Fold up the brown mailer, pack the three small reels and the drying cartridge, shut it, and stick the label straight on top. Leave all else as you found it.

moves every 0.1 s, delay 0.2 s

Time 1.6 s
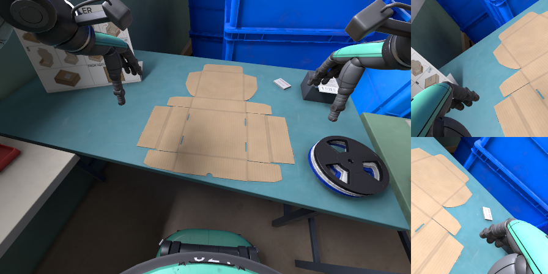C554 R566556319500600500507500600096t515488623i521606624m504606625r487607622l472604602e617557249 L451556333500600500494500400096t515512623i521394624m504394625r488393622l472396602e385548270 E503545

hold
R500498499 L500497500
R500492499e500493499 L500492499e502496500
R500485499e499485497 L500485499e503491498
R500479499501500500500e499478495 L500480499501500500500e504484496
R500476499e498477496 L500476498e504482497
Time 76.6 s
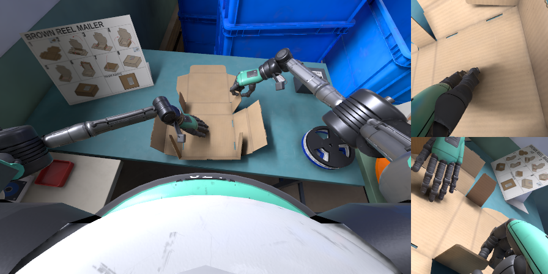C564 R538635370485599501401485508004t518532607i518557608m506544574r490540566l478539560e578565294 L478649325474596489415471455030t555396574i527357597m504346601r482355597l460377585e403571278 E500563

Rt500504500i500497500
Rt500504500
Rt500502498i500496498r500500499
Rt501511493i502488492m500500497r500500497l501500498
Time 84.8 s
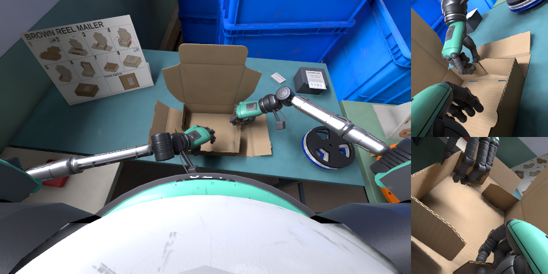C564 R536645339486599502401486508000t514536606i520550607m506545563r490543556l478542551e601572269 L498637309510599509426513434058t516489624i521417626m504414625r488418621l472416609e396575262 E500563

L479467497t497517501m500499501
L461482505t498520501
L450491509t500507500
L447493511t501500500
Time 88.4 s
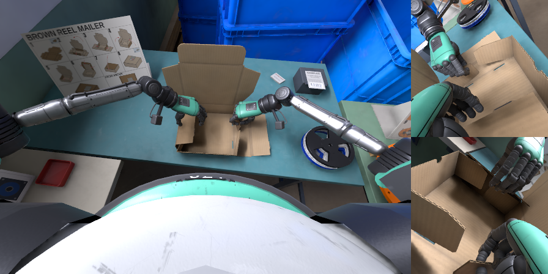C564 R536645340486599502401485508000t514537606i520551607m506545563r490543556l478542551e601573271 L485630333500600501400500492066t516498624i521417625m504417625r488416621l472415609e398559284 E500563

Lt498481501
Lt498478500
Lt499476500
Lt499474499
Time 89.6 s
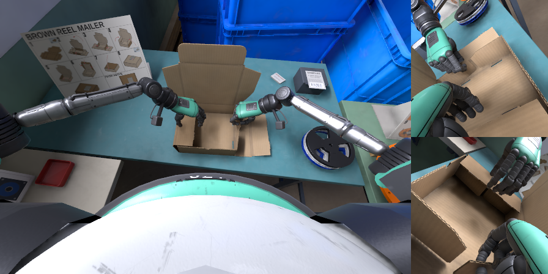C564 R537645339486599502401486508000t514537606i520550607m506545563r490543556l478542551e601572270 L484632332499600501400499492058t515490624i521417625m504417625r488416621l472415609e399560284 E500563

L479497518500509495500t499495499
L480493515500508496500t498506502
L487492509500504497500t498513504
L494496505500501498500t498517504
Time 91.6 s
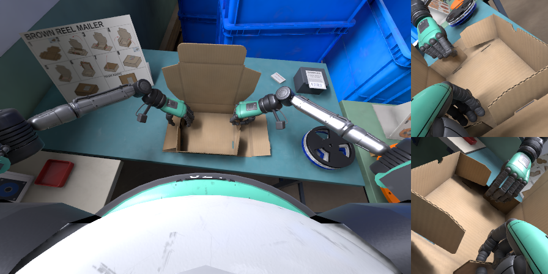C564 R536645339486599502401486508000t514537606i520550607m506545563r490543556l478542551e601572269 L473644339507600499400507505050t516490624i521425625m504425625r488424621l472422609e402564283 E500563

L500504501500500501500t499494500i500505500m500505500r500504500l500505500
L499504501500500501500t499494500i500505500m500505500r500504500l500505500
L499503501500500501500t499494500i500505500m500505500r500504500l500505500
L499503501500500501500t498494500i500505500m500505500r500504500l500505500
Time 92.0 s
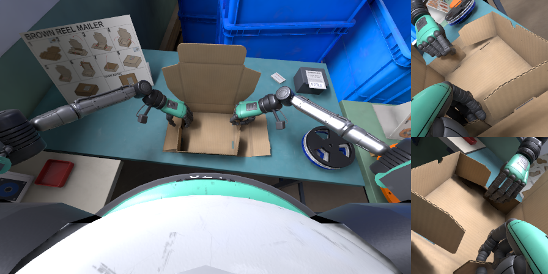C564 R536645339486599502401486508000t514537606i520550607m506545563r490543556l478542551e601572269 L473645339505600499400505505041t516487624i521431625m504431626r488429621l472429609e402565283 E500563

L500503501500500501500t499493500i500505500m500506500r500504500l500506500
L500504501500500501500t499493500i500505500m500506500r500504500l500506500
L500504501500500501500t499493500i500505500m500506500r500504500l501506500
L499505501500500501500t499492500i500505500m500501500r500504500l501506500
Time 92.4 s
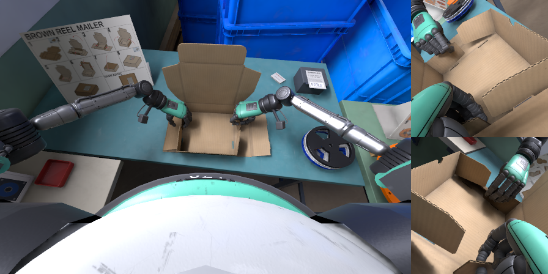C564 R536645339486599502401486508000t514537606i520550607m506545563r490543556l478542551e601572269 L472645340503600500400503505032t516484625i521436625m504437626r488434621l472434609e402565283 E500563

L499505501500501501500t499491500i500501500m500500499r500504500l500506500
L498506501500500501500t498489499r500504500l500501500
Lt498488499r500504500
L497506501500500500500t498487499r500499500l501499499
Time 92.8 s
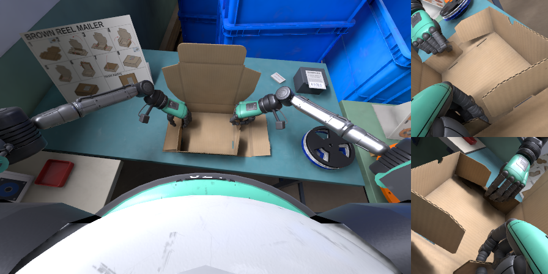C564 R536645339486599502401486508000t514537606i520550607m506545563r490543556l478542551e601572270 L472645340500600500400500506030t517484625i521439626m504439626r488439621l472441610e403564284 E500563

L498506501
Lt498486499
Lt498485499
Li500501499
L499504500t498484498
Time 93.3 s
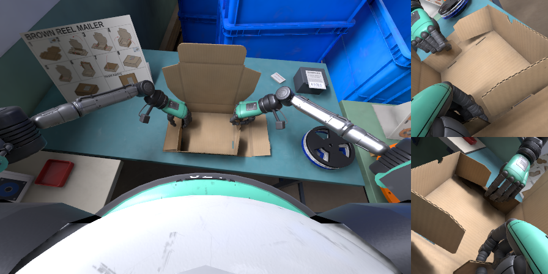C564 R536645339486599502401486508000t514537606i520550607m506545563r490543556l478542551e601572270 L472645340499600500400499505029t517481626i521438626m504437626r488437622l473438609e403564284 E500563

L499503500t498483498l500501500
L499501501t498483498l500501500
Lt499483498
L500501501t499484498i500502500
Lt499484498
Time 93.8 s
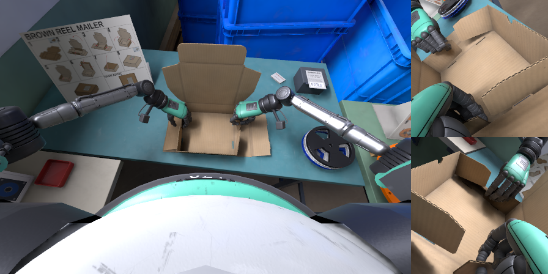C564 R536645339486599502401486508000t514537606i520550607m506545563r490543556l478542551e601572269 L472645340499600500400499505027t516479627i521437626m504437626r488437622l472438609e402564284 E500563

Lt500483498
hold
Lt500484497i500504499
Lt502469490i500513496m500507497r500503499
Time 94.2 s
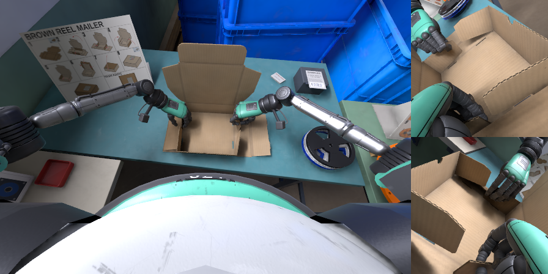C564 R536645339486599502401486508000t514537606i520550607m506545563r490543556l478542551e601572270 L472645340499600500400499506023t515474627i521436626m504436626r488436622l472437610e402564284 E500563

Lt504455480i499520492m501511495r500505498l501503499
L500502500t506449473i499525490m501514494r500506498
L499503500t506458476i498523490
Lt504472482i496522490r501505499l500502500
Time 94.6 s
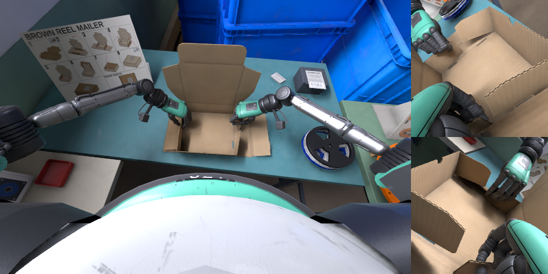C564 R536645339486599502401486508000t514537606i520550607m506545563r490543556l478542551e601572270 L472644340499600500400499506000t516454622i522439625m504439625r487438621l473438609e402564284 E500563

L498502499i493522490
hold
Lr500505498l501503499
hold
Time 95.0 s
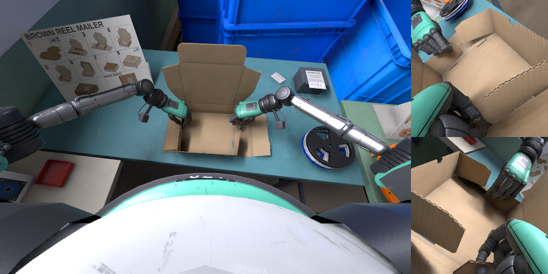C564 R536645339486599502401486508000t514537606i520550607m506545563r490543556l478542551e601572269 L472644340500600500400500506000t515452621i517440625m504439625r488439621l472439609e402564284 E500563

hold
R500500501500500500500
hold
R500501501
Ll500501500
hold
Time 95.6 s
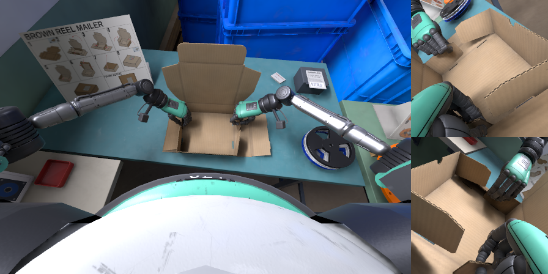C564 R536645338486599502401486508000t514536606i520550607m506545563r490543556l478542551e601572269 L472644339500600500400500506000t515452621i517440625m504440625r487440621l472440609e402564283 E500563

R500500500500500500500
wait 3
Rt504516491i502486490 Lt504476487i503520492m500509496r501504499l500502500
Rt501504498i500496498 Lt502483492i503516494m500507497r500503499
Rt500499500i500501500 Lt501488495i502513496m500506498r500502499
Rt500498500 Lt500491496i499509497m500504498
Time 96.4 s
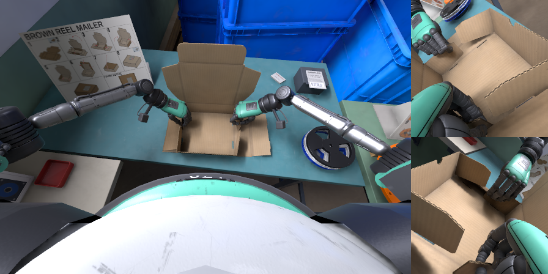C564 R536645338486599502401486508000t514537606i520550608m506545563r490543556l478542551e601572269 L472644339500600500400500506000t516452621i520440625m504440625r488440621l472440609e402564283 E500563

Rt500497500i500502501 Lt499493497i500507497r500501500
Rt500497500i500503501 Lt499495498i500506498m500503499
Rt501494500i499510500m500499503r500499502l500499501 Lt499496499
Rt502495500i498511499m500499506r500500504l501498505 Lt499497499i500506498m500502499
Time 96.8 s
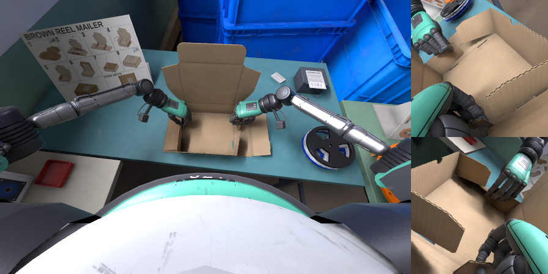C564 R536645338486599502401486508000t514534606i520552608m506545563r490543556l478542551e601572269 L472644339500600500400500506000t516453622i521440625m504440625r487439621l472440609e402564283 E500563

Rt503498500m500500505r500499504l500499504
Rt502501500m500500505r500497504l501498504 Lt499497499i500505499
Rt502502500m500498507r500498504l500499504
Rm500498508r500499505l501499504 Lt499498499
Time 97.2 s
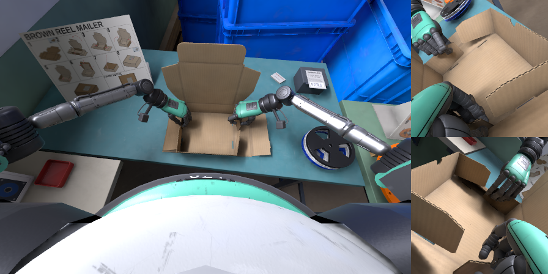C564 R536644339486599502401486508009t516530606i518562608m507544567r490542560l478540555e601572269 L472644339500600500400500506000t515454622i522440625m504440625r487440621l472440609e402564283 E500563

Rm499499508l500500503 Lt499497499
Ri500499500m499501507r500500502
R500500500m499502507r500500501l500500501
R500492499498501499500m500503507
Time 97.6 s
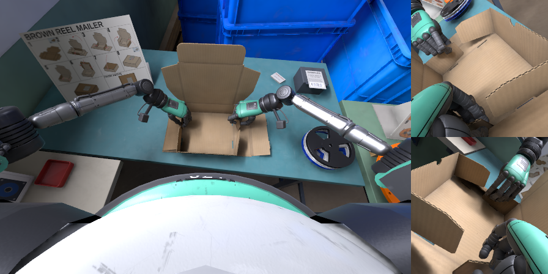C564 R536644339486599502401485508006t517531606i518563608m506541572r490540565l479539559e602572269 L472644340500600500400500506000t515455622i522440626m503440625r487440621l472441609e402564283 E500563

R500481499m500504506
R500471499m500502501
R500470499m500500497
R500482500m500500497
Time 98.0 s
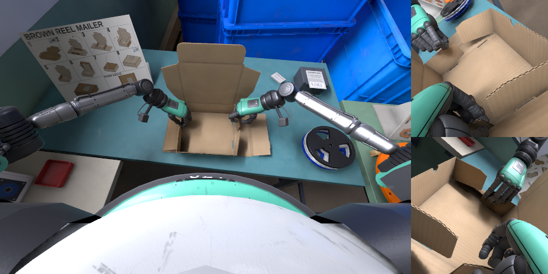C564 R536638338486599501401486509007t518531606i518563608m506544579r490540566l478539559e603570268 L472644339500600500400500506000t515455622i522440626m503440625r487440621l472441609e402564283 E500563

Rm500500498
Rm500499498
hold
hold
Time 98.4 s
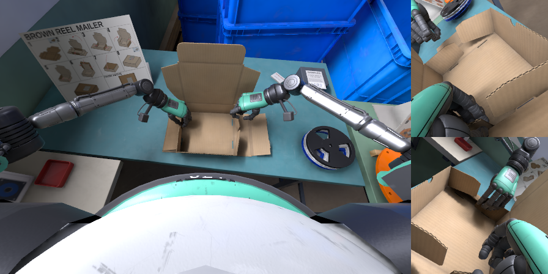C564 R536632338486599501401486509007t518531606i518562608m506544576r490540566l478539559e606567268 L472644339500600500400500505000t515455622i522441626m503440625r487440621l472441609e402564283 E500563

hold
R500499499
R500498499
R500499499
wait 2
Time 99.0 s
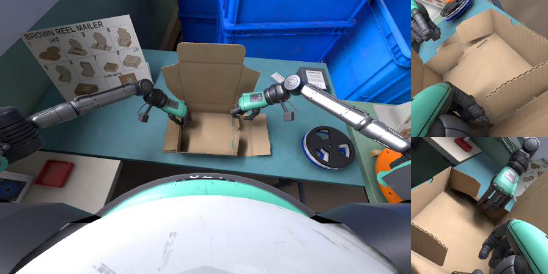C564 R537632337486599501401486509006t518531606i518562608m506543574r490540566l478539559e606567268 L472644339500600500400500505000t515455622i522441626m503440625r487440621l472441609e402564283 E500563

Li499505498m500501500l501501500
R490500498500501500500t500505500i501495500
R471500492500503500500
R455500487500504500500
R450499485501505500500i500495500
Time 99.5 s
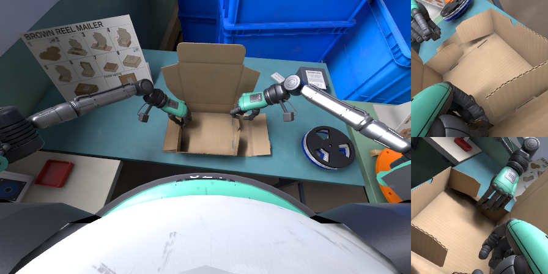C564 R535632337486599501401486510005t518532606i518561608m506543574r490540566l478539559e606567268 L472644339500600500400500505000t515455622i521441625m503440625r487440621l473441609e402564283 E500563

R450499485501506500500t500501500i500495500e488508507
R450499485500506501500t500501500i500495500
R450499486500505501500t500502500i501496500
R450499486500505500500t500503500
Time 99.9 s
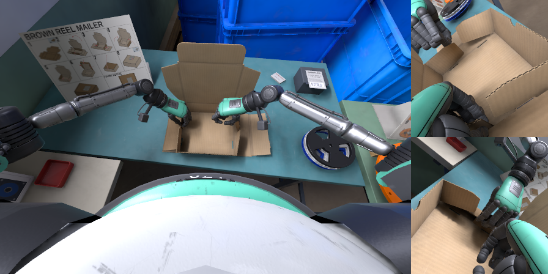C564 R515632331487599502402487517000t518537606i519555608m506543574r490540566l478539559e602571270 L472644339500600500400500506000t515455622i521440625m503440625r487440621l473441610e402564283 E500563

R451499486500506500500t500504500
R451499486500506501500t500504500
R451500485501505500500t500502500
R451500486501505500500t500502498i500497498m500501499r500500499l500500499
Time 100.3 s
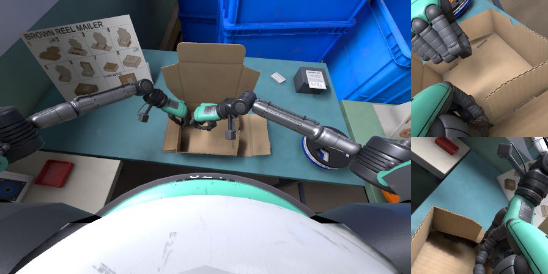C564 R494632325487599503404486525000t518539607i520552608m506543574r490540566l478539559e592577273 L472644339500600500400500506000t515455622i521440625m503440625r487440621l473441610e402564283 E500563

R458503488500505500500m500500497r500500497l501500498
R475511493500503500500m500500497l501500497
R491516498m500500497r500500497
R499514500m500500497r500501498l500501498
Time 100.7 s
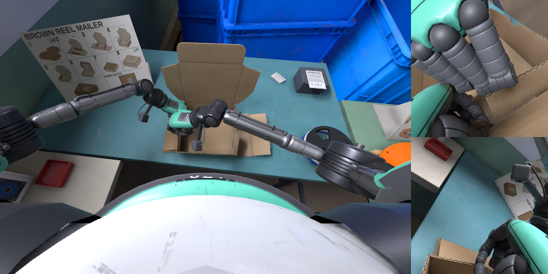C564 R473632319487599504406487532000t517540606i519551608m506544573r490540565l479539559e578585274 L472644339500600500400500506000t515455622i521440625m503440625r487440621l473441610e402564283 E500563

R502511500r500501498
R503511500t502509496i502491495
R503510499t503516491i503484489m500500498r500500498l500500499
R501507499500500500500t504520486i505481484m500500497r500500497l500501498
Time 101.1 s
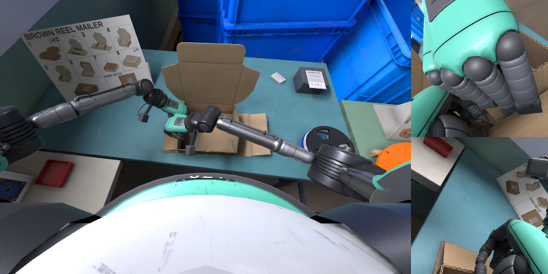C564 R471638319487599505406486533000t517540605i519551608m506543569r490541562l479540556e575586273 L472644339500600500400500506000t515455622i521441625m503440625r487440621l473441610e401564283 E500563

Rm500500497
Rt504515489i504485488m500500497r500501497l501501498
Rt503511493i503489492m500500497r500501497l500501498
R501499497t502506496i502493495m500500497 Lt501488495i499509497m501503499l500501499
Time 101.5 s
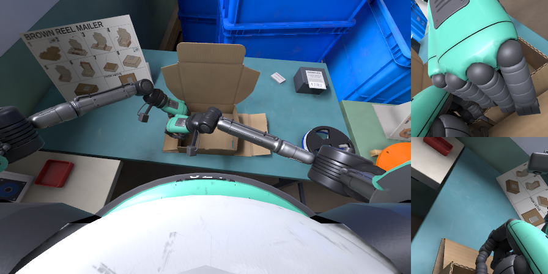C564 R472639320487599505407486533000t516542605i519551607m506543566r490541559l478541554e575586272 L472644339500600500400500505000t515455622i521441625m503440625r487440621l473441610e401564283 E500563

R501484497t502501498i501497498m500500497r499501497l500501498 Lt503476487i499516494m501507497r501503499l500502499
R501477499t502498500i501501500m500501498l500501498 L497503500t505468480i499521491m501510496r501505498
R501484501t501498500m500501500r499501500l500500499 L498504500
Rm500501503r500500503l501499502
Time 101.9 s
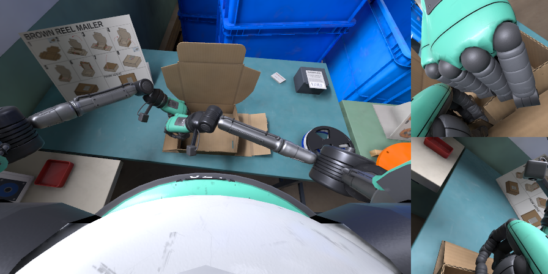C564 R472636319487599505407486533000t516541604i519550607m506543563r490542556l478542552e576586272 L472644339500600500400500506000t515454622i521441625m504440625r487440621l472441609e402563283 E500563

Rt500502499i500497499m500500505r500499504l501498503 Lt503469481i495519491r500504499
Rt502511494i502490493l501499503
Rt503518488i504484487m500500501l500500501 Li494520491
Rt503515490i504487489m500500497r500501497l500501498 L498505499
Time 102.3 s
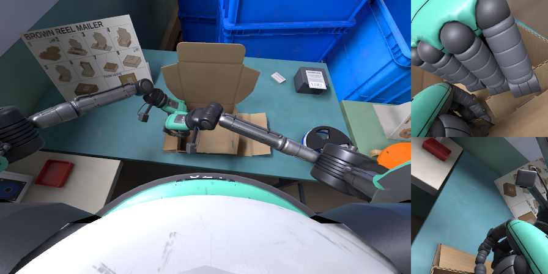C564 R472632319487599505407486533000t517539604i520552607m506544565r490542558l479541552e577585273 L472644340500600500400500505000t517453622i526442625m504441625r488441621l473441609e402564283 E500563

Rt502510493i503491493r500501497
Rt501506496i502495496m500500497
Rt500501499i501499499m500501497r500501498l500501498
Rt500497501i500502501r500501498
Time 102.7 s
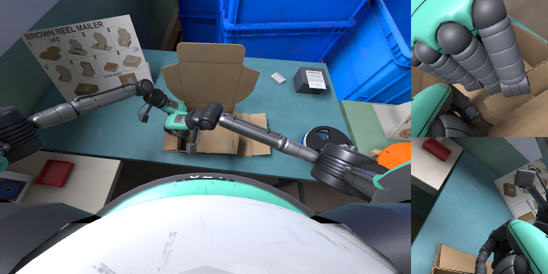C564 R472632319487599505407486533000t517540604i520550606m507544564r490543556l478542552e577585273 L472644340500600500400500506000t515453622i516441625m504441625r487441621l472441609e402564283 E500563

R497503501500501500500m500500501r500500501l501500500
R492510503500502500500m500499504r500499503l501499502
R491514503t501507497i501494496m500499505r500499504l501498504
R496513502499501500500t503516491i503486490 Li503521491
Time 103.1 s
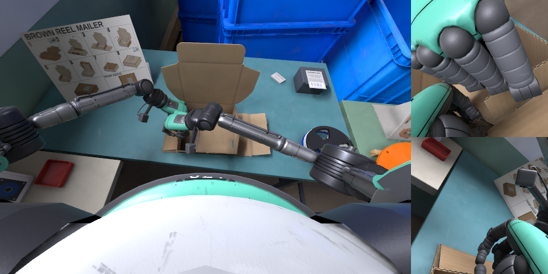C564 R472633319487599505407486533000t517538604i520552607m507545562r490543555l478542550e576586273 L472644339500600500400500506000t515453622i516441625m504441625r487441621l472441609e402564283 E500563

R501511501t503520487i503482486m500501500r499500500l500500501
R502510500t503515490i502487490m500500497r500501497l500501498
R502510499t503510494i503490494m500500497
R502508499t502505497i502494497m500500497l500501498
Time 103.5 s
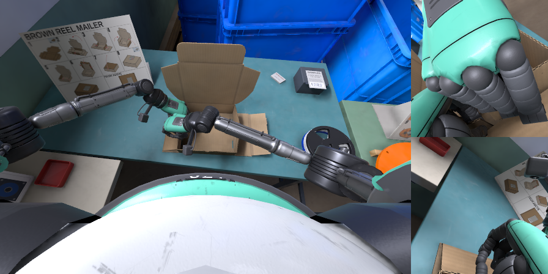C564 R470638320487599505407486535000t516541604i520551606m506545566r490542559l478541553e573587273 L472644339500600500400500506000t515453622i516441625m504441625r487441621l472441609e402564283 E500563

Rt502500499i502499499m500501497r500501498l500501498
Rt501497501i500502501r499501498
Rt501499500i497501501m500500501r500500501l501500501 Lt504470481i503522490l500502500
Rt503508495i500492495m500499504r500499503l501499502
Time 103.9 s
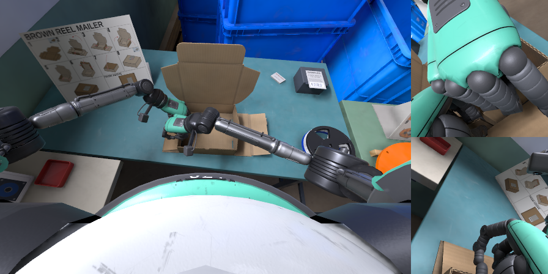C564 R470639320487599505407486535000t516541603i523550605m507545562r490543555l478542551e573587272 L472644339500600500400500506000t515453622i516441625m504441625r487441621l472441609e402564283 E500563

R501497499t504512493i503486490m500499503r500499502 Lt502475486i502518493m500507497
R501482499500500500500t503509495i503490493m500500501 L497503499t500482491i497510496m500504498r500502499
R500475500t502506497i502495497m500501498r500501498l500501498 L497502499t498487494i496506498m500503499
R500484500t501501500i501499500m500500497 Lt498490496m500502499r500501500
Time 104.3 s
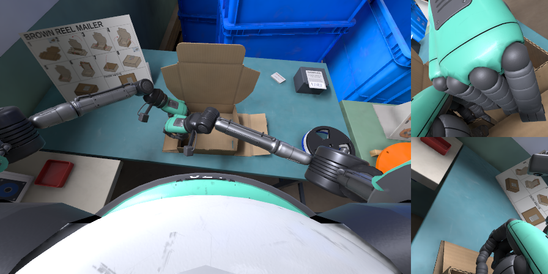C564 R470638319487599504407486535000t516541603i520550605m507544564r490543557l478541552e574587272 L472644340500600500400500506000t516453622i524441625m504441625r487441621l472442609e402564283 E500563

Rt500497502i500503502m500501497r500501498 L498501500t498492497
Rt500497501m500500501r499500500l500499501 L498500500t499494498m500502500l501502500
Rm500500504r500499502l501499502 L498500500t499495498i500506498m500501500
Rt501501500i500498499m500499505r500498504l501498503 L498500500
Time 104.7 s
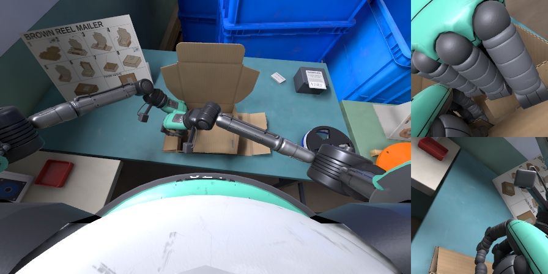C564 R470632319487599505407486535000t517539604i521552607m507545561r490543555l478542550e575586273 L472644339500600500400500506000t515454622i521440625m504440625r487440622l471442609e402564283 E500563

Rt501505498i501494497m500500502r500499502l501499502 L498500500t499495498l502502499
Rt500498502i499502501m500499508r500498508l500498507 Lt499496498i499504498
Rt500500502i499502502m500499509 Li499504499
Rt500500502r500499506 Ll501501500
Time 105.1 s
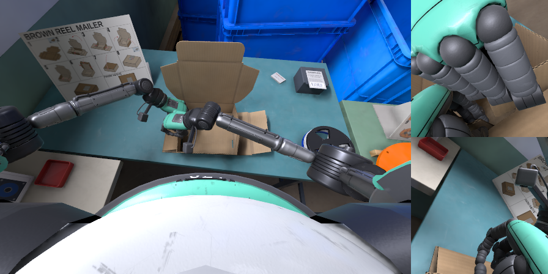C564 R470632319487599505407486535000t517540604i521551606m507544566r490542559l479540553e575586273 L472643339500600500400500506000t515455623i522441625m504440625r487441622l472442609e401563283 E500563

Rt500502501 Ll501500500
R501503500t500503501i500499500r500500501
R506509500500499500500t500500499i500499499 Ll500501499
R508513499500498500500t501508495i501492495m500500498r500500498l501500499
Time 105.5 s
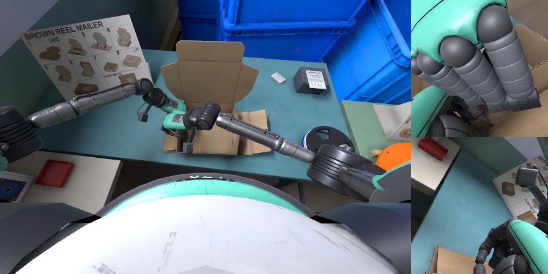C564 R470633319487599505407486535000t517539606i520553608m507543574r490540566l478539559e575586273 L472643339500600500400500506000t515455622i521441625m504440625r487441622l473442609e401563283 E500563

R506513499t503515489i503484489m500500497r500500497l501500497
R504512500t503518488i504482487m500500497
R503511500t503513492i503487491m500500497r500500497l501501497 Lt500496499l501500500
R502510500i503488492m500500497r500500497l501501498
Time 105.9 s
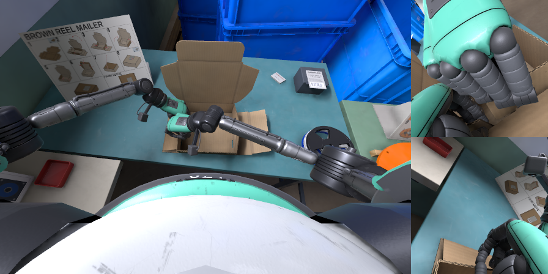C564 R473637319487599505407486533000t517541605i520551607m507543573r490540564l479539558e576586272 L472643339500600500400500506000t515455622i521441625m504440625r487441622l472442609e401563283 E500563

Rt504519487i504482486m500500497l500501498
Rm500500497r500500497l500500498 L499501499
Rt504518489i504483488m500500497l500500498 Ll499500500
Rt503515491i503485490m500500497r500501497l500501498
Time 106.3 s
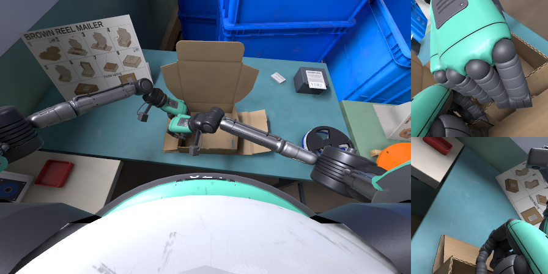C564 R473639320486599505407485533000t517542604i519551607m507544568r490540560l479540554e577586272 L472643339500600500400500505000t515455623i521441625m504440625r487441622l473441609e401563283 E500563

R501498497t503512493i503487492m500500497 Lt501487494i500508497m500503499r500502499
R501483497t502510495i502490494m500501498r500502499 L499502500t503475486i499515494m500506497r500503499l500501500
R500476499t502509495i502491494m500501500r500501501l500500501 Lt505467480i499520492m501509496r501505498
R499484500t502510495i502490494m500500502 L499502499l500502500
Rt502511494i502490493 L499503499i498520491
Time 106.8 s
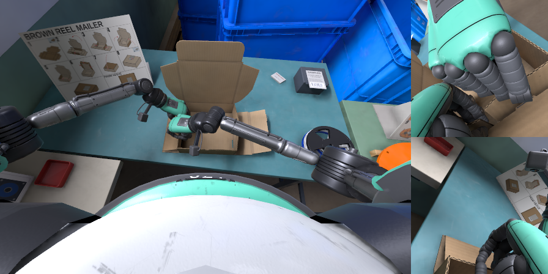C564 R474636319487599505407486533000t517541605i519551607m507544565r490541558l479541552e578586272 L472643339500600500400500505000t515454622i521441625m504440625r487441621l472441609e401563283 E500563

R500499500i502489493 L499504499l500502499
Rt502512493i502488492 Ll500503499
L499504500
Rm500501498r499500499l500500499
